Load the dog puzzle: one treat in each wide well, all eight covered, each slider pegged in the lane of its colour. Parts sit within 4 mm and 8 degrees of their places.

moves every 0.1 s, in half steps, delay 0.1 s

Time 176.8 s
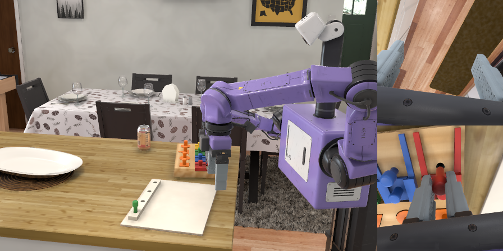C518 R525676681500600500507500400019e603646698 L520623503500600500513500401094e598552477

R500532500e509504498
R500530500
R500528500
R500520500
hold
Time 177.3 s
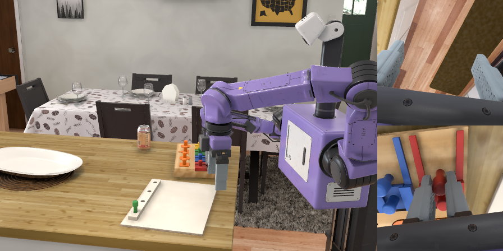C518 R525682681500600500507500400019e604647697 L520623503500600500513500401094e598552477

hold
hold
hold
R500502500500500500527
hold
hold
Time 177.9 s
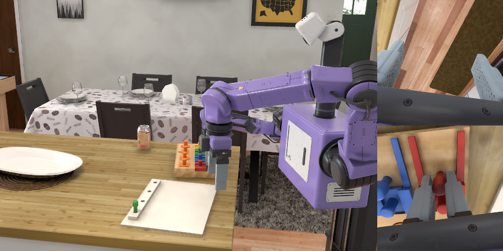C518 R525683681500600500507500400021e605648697 L520623503500600500513500401094e598552477

hold
R500492498
R500476498
R499460496
R495448493
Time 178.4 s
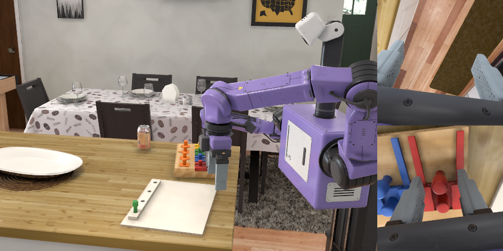C518 R525682681500600500507500400046e605648697 L520623503500600500513500401094e598552477

R481450472
R461458444e439444523
R439470413
R424480393
R418490383
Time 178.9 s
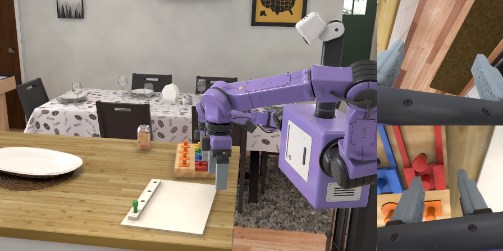C518 R517673670500600500507500400046e592634703 L520623504500600500513500401094e598552477

R416494381
R416498381
R414498381e360312430
R413500376e363358406
R412500372e371402395
